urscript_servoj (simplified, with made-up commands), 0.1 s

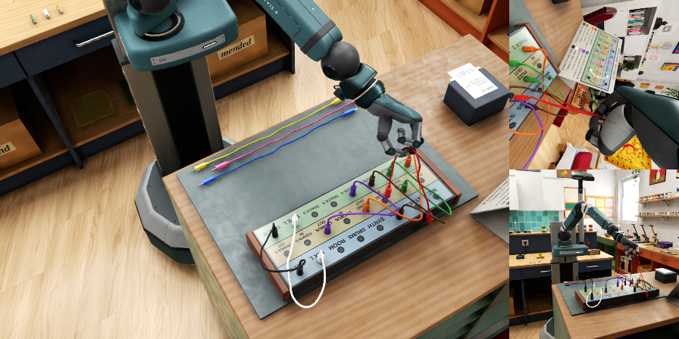R joints -27 42 80 1 -62, 740 329 260, 70 -23 -67, 31 95 -1, 0, tips 17 42 107, 19 50 108, 6 45 62. Torso joints 706. Base. Camera 1245 -135 1147, -56 16 -81, 38 92 -7
servoj([-0.4797, 0.7255, 1.4006, 0.0148, -1.0749])
rq_move(255)
set_thumb([0.017, 0.042, 0.107])
set_index([0.019, 0.050, 0.108])
set_middle([0.006, 0.045, 0.062])
set_torso([0.706])
set_base([0.000, 0.000, 0.0000])

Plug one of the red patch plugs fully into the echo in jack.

servoj([-0.4798, 0.7002, 1.3702, 0.0690, -1.0734])
set_thumb([0.022, 0.066, 0.089])
set_index([0.025, 0.029, 0.090])
set_middle([0.006, 0.045, 0.063])
set_base([0.000, 0.000, 0.0003])
